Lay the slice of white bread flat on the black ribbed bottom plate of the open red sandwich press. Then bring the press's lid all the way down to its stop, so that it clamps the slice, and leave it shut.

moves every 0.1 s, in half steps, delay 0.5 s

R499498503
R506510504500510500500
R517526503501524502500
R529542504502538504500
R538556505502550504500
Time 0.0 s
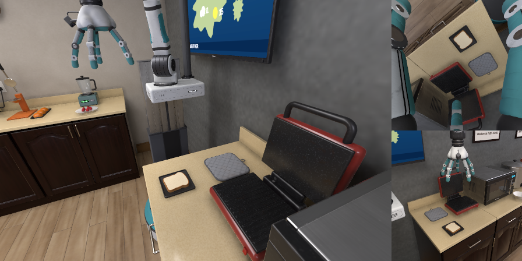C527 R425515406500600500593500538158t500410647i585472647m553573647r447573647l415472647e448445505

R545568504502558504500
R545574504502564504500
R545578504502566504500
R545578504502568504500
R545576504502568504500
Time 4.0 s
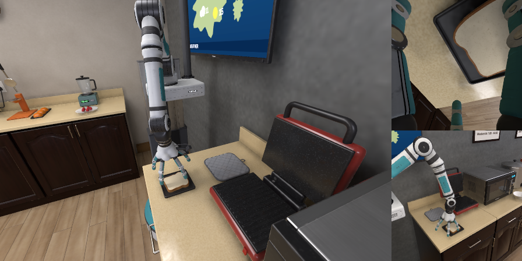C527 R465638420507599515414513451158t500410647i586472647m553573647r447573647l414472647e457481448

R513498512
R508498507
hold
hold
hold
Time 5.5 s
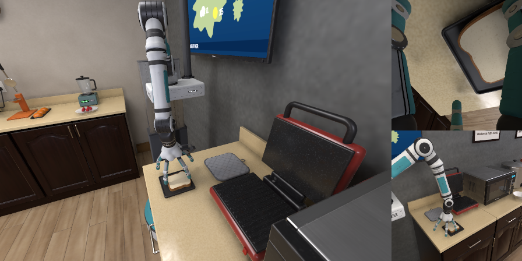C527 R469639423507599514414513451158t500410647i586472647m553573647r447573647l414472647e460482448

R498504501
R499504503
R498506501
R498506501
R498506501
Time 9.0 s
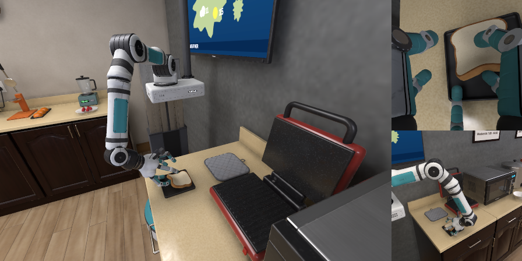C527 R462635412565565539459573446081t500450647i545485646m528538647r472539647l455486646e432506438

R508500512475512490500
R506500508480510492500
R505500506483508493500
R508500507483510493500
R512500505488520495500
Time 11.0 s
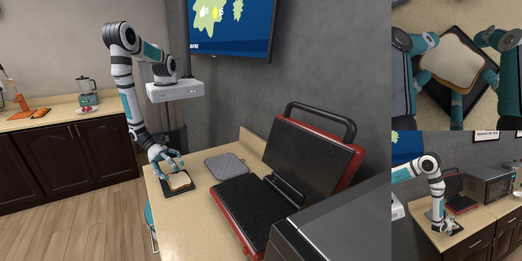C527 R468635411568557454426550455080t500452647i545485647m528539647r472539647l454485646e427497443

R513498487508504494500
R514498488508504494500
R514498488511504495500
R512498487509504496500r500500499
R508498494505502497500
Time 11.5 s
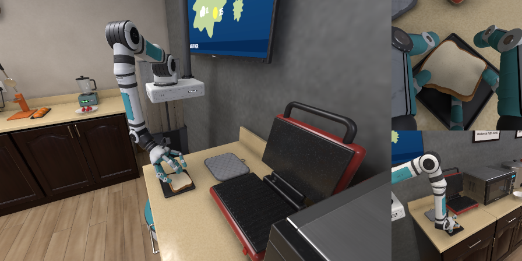C527 R472634407569558457427558463080t500452647i545485647m528539647r472539647l454485646e431496442

hold
hold
hold
R502500499502500499500
R504500496504502498500
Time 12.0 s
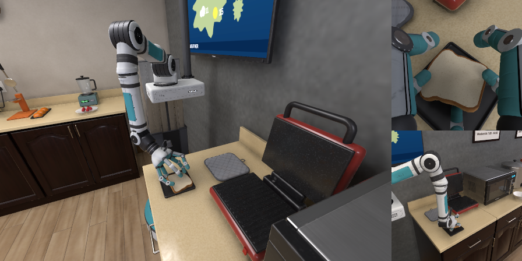C527 R476635403570559459429564470080t500452647i545485647m528539647r472539646l454485646e434497441

R504498496
hold
Rr501499501
hold
Rt500502500i498501500m498498500l501500501
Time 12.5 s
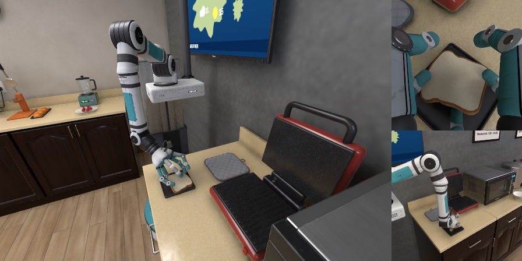C527 R476635403570559460429565472081t500452647i545485647m528539647r471539646l454485646e435497441

R497498504t500506500i495502500m496495500r503496500l504501501
R497500504t500509500i492503500m494493500r504494500l508502501
R496502504t500510500i490504500m494491500r506492500l510503500
R494504505t500511500i489504500m493491500r507491500l511504500
R494502505t500511500i488504500m493490500r507490500l511504500
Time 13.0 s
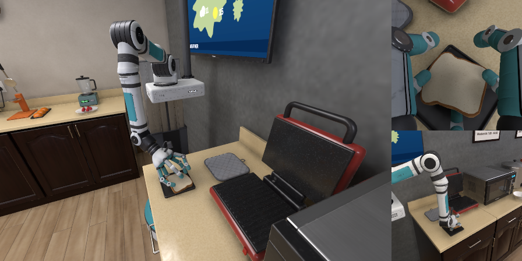C527 R477635402570559460429565472080t500452647i545485647m528538647r472539647l454485646e435497441

R494502505t500511500i488504500m493490500r507490500l511504500
R494502505t500506499i494502499m496495499r507490499
R494500505t500506499i494502499m497496499r504494499l506502499
R494498505503500501500t500502500i497501499m498497499r502497499
R494494505504500503500t500502500i496501499m497496499r501498499l503501499
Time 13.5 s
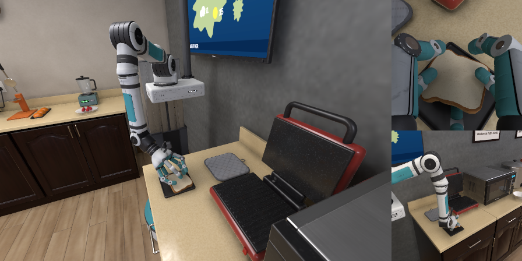C527 R475635403570559460429565472051t500467647i532490647m519526647r479529647l467489647e434497441

R494484505503500505500i499500500m499499500r502498500
R495472507504500507500t500502499i498501499m498498499r503497499l503501499
R493454508504500509500t500501500i500500501m500501500r501499500l501500500
R490438507505500511500t500501499i498500499m498498499r502497498l502501499
R488426508505500511500l502501499
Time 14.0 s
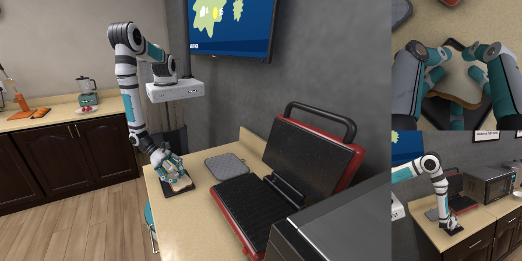C527 R474636404570560461429565473033t500475646i523493646m514519646r485521647l476492647e433497441

R487422511506500508500t500500501i501500501m501501501r500499500l500500501
R489430510i502500501r500500501
R492446506501498502500r500501501
R495470503
hold
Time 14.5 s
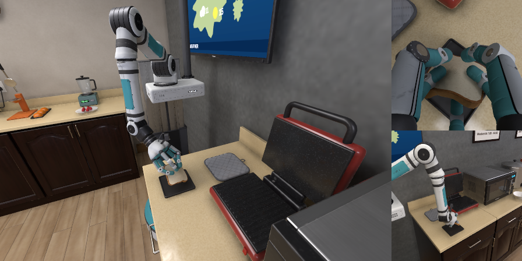C527 R471622405564567463423559476029t500477645i521493645m513518646r486519646l478493646e435481450

hold
hold
Rr501499499
R503496501
R517488494
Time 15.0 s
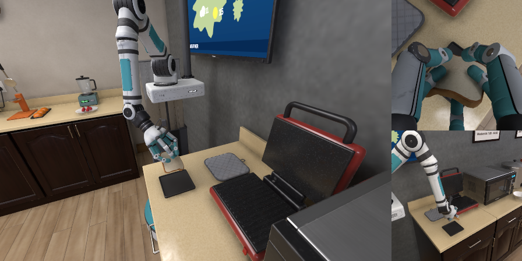C527 R469611407562570465422558477032t500477647i522493646m514519647r486520647l477492647e437470459

R534478483
R553472471501500502500r500499500
R567468464
R578468459501500502500
R583472456501498502500
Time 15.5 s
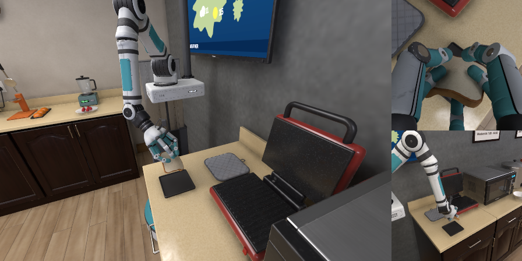C527 R471610406563569465422558476031t500477647i522493646m514519647r486519647l477492647e438470459

R587476454501498502500
R587478454501500502500
R587480454501500502500r501498499
R588484452
R588488452501500502500
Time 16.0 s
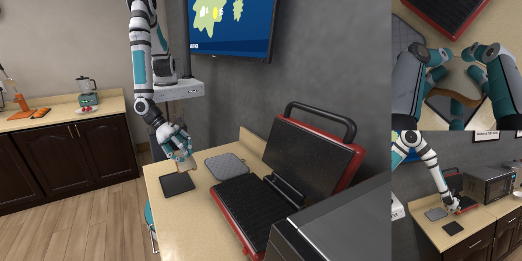C527 R490603396562571466421557477032t500477647i523493646m514519647r486519647l477492647e451467461

R588492452
R588494452
R586496452501498502500
R586500452
R586506452499500503500
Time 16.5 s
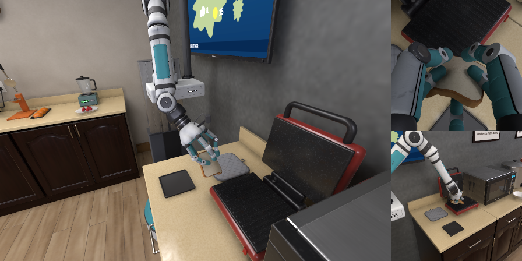C527 R514599382560573467420556477031t500477647i523493646m514519647r486519646l477492647e464469460

R585514451499500503500r501500499
R581518452501500502500r501500500
R571526460502500504500r501500500
R558532469502500504500
R535538480502500504500
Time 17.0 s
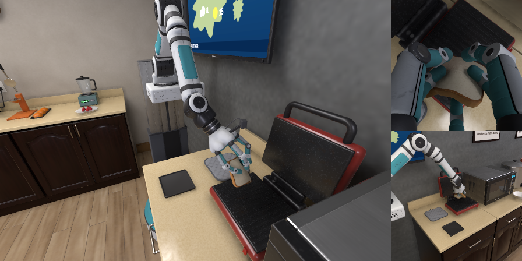C527 R539600369559575469419554477031t500477647i523493646m514519647r486519646l477492647e477479455

R515542490
R497536499501500502500
R487524506502500504500
R487510506
hold
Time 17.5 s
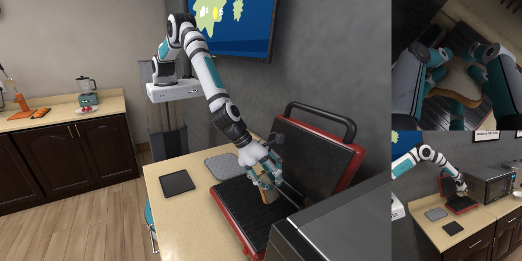C527 R558608359556578471417551478031t500477647i523493646m514519647r486519647l477492647e487495449

hold
hold
hold
hold
R494498501
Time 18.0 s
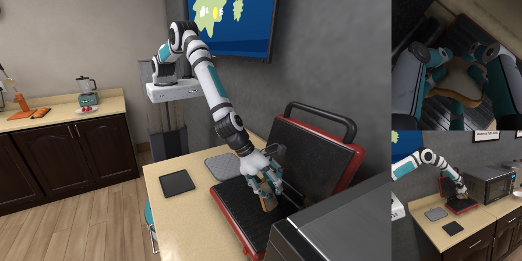C527 R557614359554579471416550478031t500477647i523493646m514519647r486519647l477492647e488499447

hold
R496496502r500499500
hold
hold
R496498502
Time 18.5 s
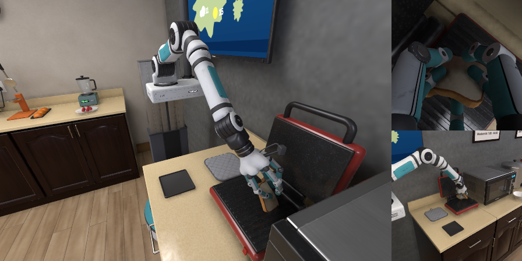C527 R557614359554579471416550478031t500477647i523493646m514519647r486519647l477492647e488499447

Rt500499499i501499500l499500499
R496496502t500495499i504498500m502504499r498503499l496499499
R498494501t500492500i507497500m504506500r495507499l493498500
R500492500501500502500t500490500i510497500m506509499r492511499l490497500
R500488500t500489500i511497500m507509500r490513499l489497500
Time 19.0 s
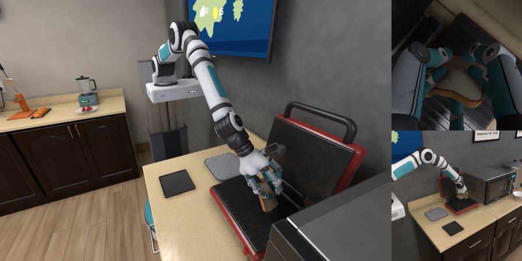C527 R556614359554579471416550478031t500477647i523493646m514519647r486519647l477492647e487498447

R498484501502500504500t500489500i511497500m507510500r493510500l489496500
R496482502502500504500t500489500i511496500m507510500r494508500l489496500
R495480503503500505500t500490500i510496500m506509500r495507501l490497500
R492480506504500507500r497505501l493498500
R485484510504500509500i504499500
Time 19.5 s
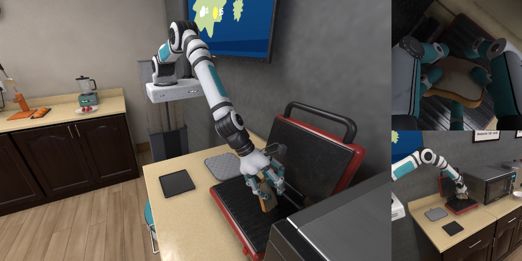C527 R557613359554580472416549479053t500466646i532490646m520527646r479529646l468490646e488498448

R475490513504500509500r500501500
R466500517504500507500
R460512522506500508500r500499500
R456518524507500510500
R453522526505500511500
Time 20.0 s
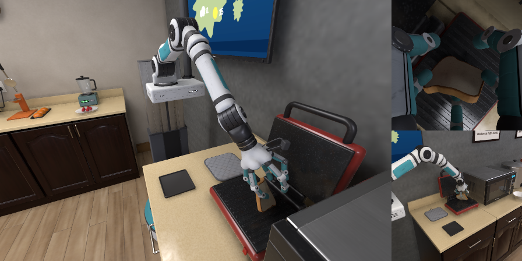C527 R555609360549583474413544480080t500452646i545485646m528538646r472539647l455485647e487495449

R449516528506500513500
R451502527508500512500
R465472520508502507500
R479444513506506504500
R492416506507508501500
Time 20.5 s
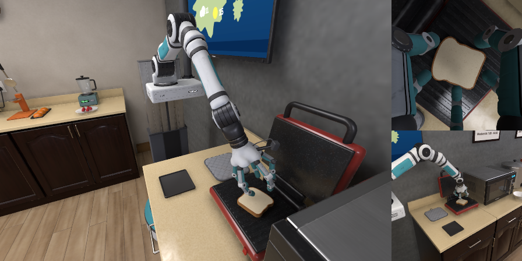C527 R545613365541588478409538482080t500452646i545485646m528539646r472539647l455485647e485491450

R500404504509508500500
R506400504509510500500
R513400504508510498500
R522400504508508498500
R528404506509508500500
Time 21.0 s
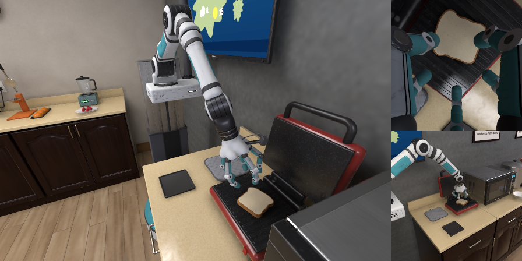C527 R537603370535592483407534488080t500452646i545485646m528539646r472539647l455485647e481482454

R538408508509510500500
R544412512511510499500
R552416514511508499500
R558424518509508500500
R566432520508510498500
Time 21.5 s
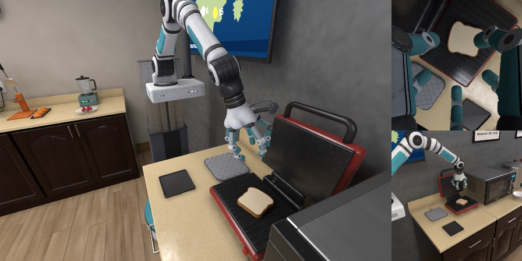C527 R542576371534593487406535498080t500452646i545485646m528539646r472539647l455485647e480473462

R572440524510512497500
R579452528511510499500
R581464528511510499500
R578478530510510497500
R570490528508510498500
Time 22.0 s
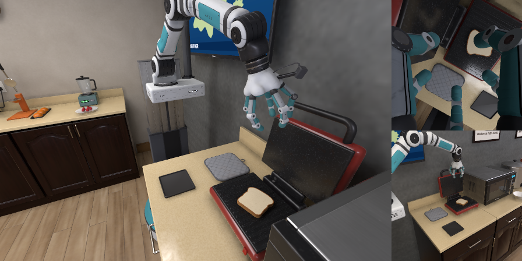C527 R558555375534594492407534510080t500452646i545485646m528539646r472539647l455485647e485471465

R554500522506508499500
R536506518506506499500
R516502510
hold
hold
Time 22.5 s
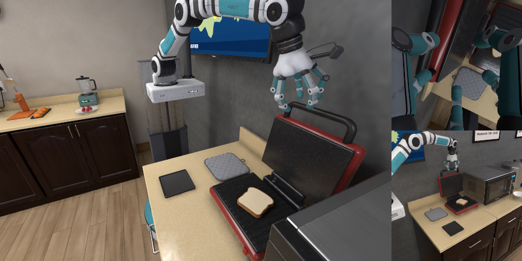C527 R580547383533594497408533523080t500452646i545485646m528539646r472539647l455485647e495479465

hold
R509524500t500501500i499500500m499499500r501499500l501501500
R522550500t500505500i495502500m497496500r503496500l505502500
R522556500t500508500i492503500m495493500r505493500l508503500
R515544499t500510500i490503500m494491500r507491500l510503500
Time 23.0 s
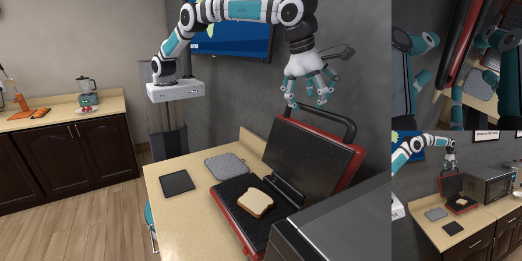C527 R585548385533594499409533526080t500452646i545485646m528539646r472539647l455485647e498482464

R509534500t500511500i489503500m494491500r507491500l511503500
R505528502t500511500i489503500m493490500r507490500l511503500
R504518503t500511500i489504500m493490500r507490500l511504500
R499506503t500501500i498501499m499498499r502498499l502501499
R493498499t500504498i493502497m496495497r505494497l507502497
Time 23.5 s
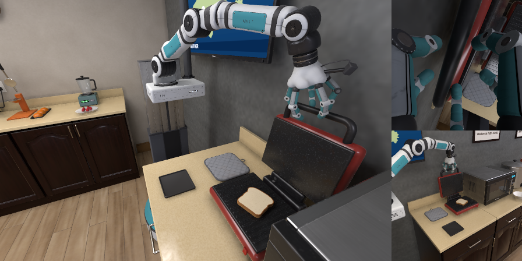C527 R590559385533594499409532526065t500460646i538488647m523533646r476532647l462488647e502489462

R485494496t500502500i498501500m499498500r502498500l502501500
R477492494t500504501i498501501r502497501l503501501
R469492491499500498500t500498501i498501502m499499502l502500502
R458492488t500501499i499500499m499499499r501499499l501500499
R447494484t500505497i495502497m497496497r503495497l505502497
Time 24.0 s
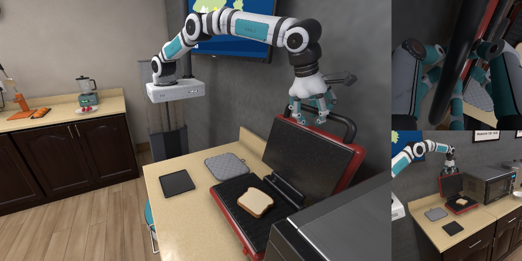C527 R591564385533594499409533526041t500471646i527491646m517523645r484522646l473491646e503491462

R433494478501500497500t500508497i493502496m496494496r504494496l507502496
R421498472
R411502469501500497500
R405508467t500503499m498498499r502498499
R402516466501500497500i498501500m499499500l501501500
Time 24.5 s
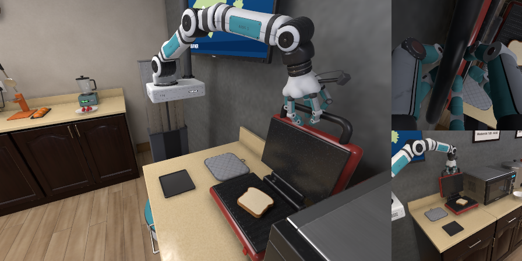C527 R583562381534594498409534526034t500472646i523493645m514519645r487518645l477493645e498486461

R402524464503500496500m499499500l501501500
R404532465t500501500m499499500r501499500l502501500
R407540466502500499500
R411546469501500497500t500501500i498500499m499499500
R413550470t500501500m499499500r500499500l501500500
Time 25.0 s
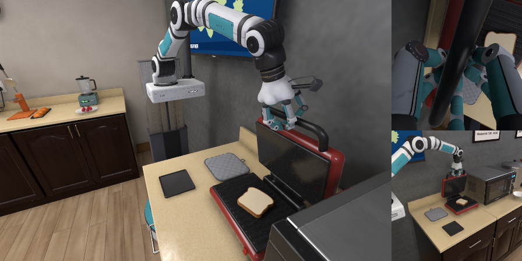C527 R559564372537593499410536526021t500479644i517495643m511514643r491513642l483494643e487480458

R417558472501500497500t500496503i507496504m504506504r494508505l492497504
R422566474i509495505r492509505
R427572474499500498500t500496502i509495505r492509505
R435574477499500498500i506495503m502502501r494506503
R445578480501500497500l499500500
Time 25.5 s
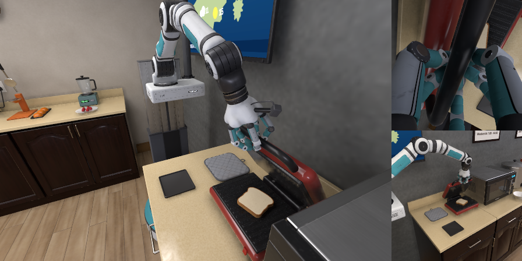C527 R535576362539592501411537527018t500480644i516496643m509513643r491513643l485495643e477483452

R454578485i500497500r498500500
R461574488499500498500i498497499r500498499
R469570491499500498500i497497498
R474564493i496497498r501496498
R482560496499500498500i495498498
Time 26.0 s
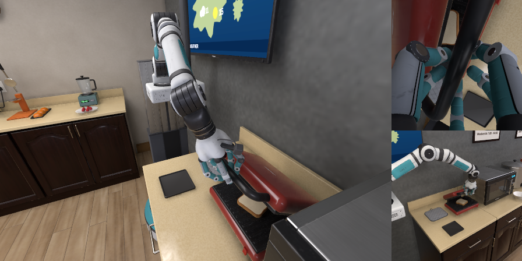C527 R516597355541591502412539527036t500476647i528493649m514519646r483524649l477492647e469494443

R487552497t500501500i494498498r502496498
R490544498499502498500i494498498r502496499
R491536500i493498498
R494532501499500498500i493498498r501496499
R496528502i493499498r501497499
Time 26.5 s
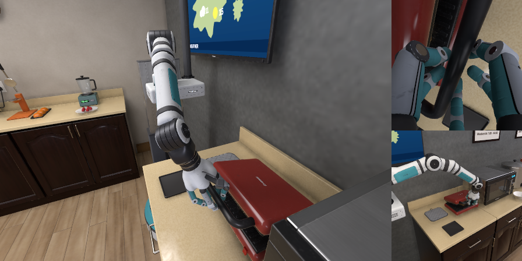C527 R509617352543590503413541527035t500475647i527492648m514519646r484522647l477493646e466508437

R496524502
R496520502i493499497
R497518504i494499498r500499500
R497516504t500502499i497500499r500501500
R498512501i502501501r500502501
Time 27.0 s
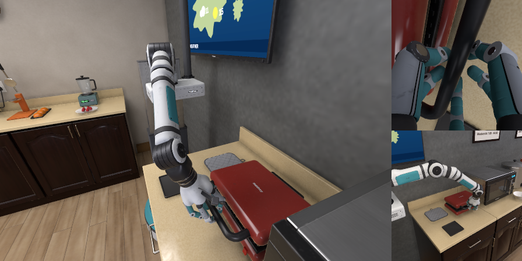C527 R507628351544590503413542528032t500475647i525492647m514519646r486519646l477493646e465517434

Rt500502499i504501502
R496502502
Rt500502499i503501501
hold
Rt500501499i503500500m501502500r499501500l498499500
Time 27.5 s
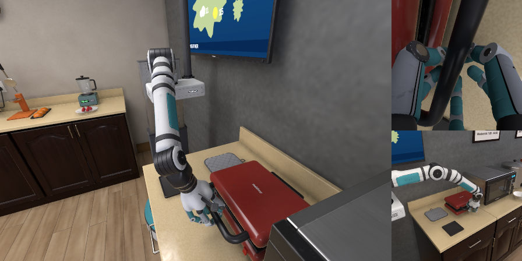C527 R507633351544590503413542528032t500475647i518491645m514519646r486518646l477493646e465521434

Rt500497499i505498500m503505500r497504500l495498500
R496496500t500492500i508497500m505507500r495507500l492497500
R496494500t500487500i510497500m506509500r493509500l490497500
R498490501t500484500i511496500m507509500r493510500l489497500
R497488504t500487500i512496500m507510500r493510500l489496500
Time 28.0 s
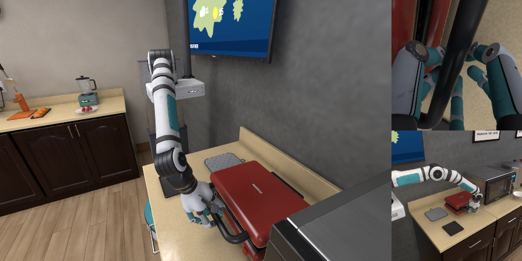C527 R507634351544590503413542527033t500475646i523493647m514519646r486520647l477493646e465521434

R495484503t500494500m506507500r495507500l491497500
R490476503
R487466502
R480458501r499501500
R475456499
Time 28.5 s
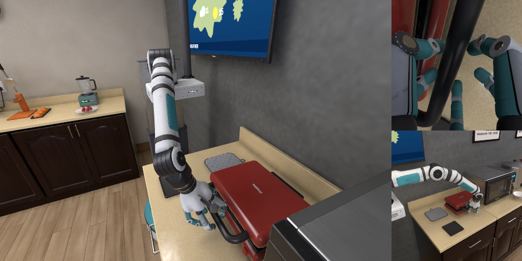C527 R506632351544590503413542528064t500457646i536488647m522531646r478531647l463488646e465520434

R474464497
R476478496
R480496496
R485506496
R491516500
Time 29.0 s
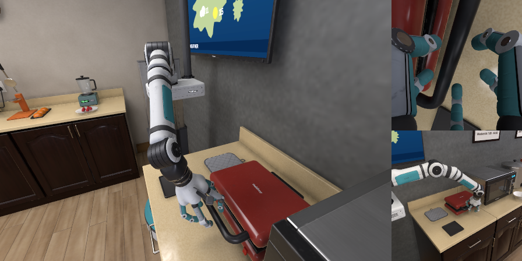C527 R502623350544590502413542528072t500456646i542486647m526535646r474536647l458486646e463513435

R498520501
R501522502
R499522503
R499520503500500500500
Rl502502502
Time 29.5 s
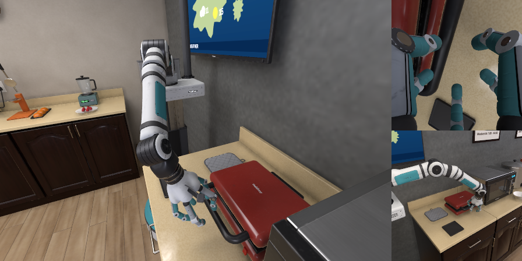C527 R498623349544590503413542528072t500456646i542486647m526535646r474536647l458486646e460514434

Rl502504502
Rl503505502
R504512504
R502496504l504506502
R496476504l504506502
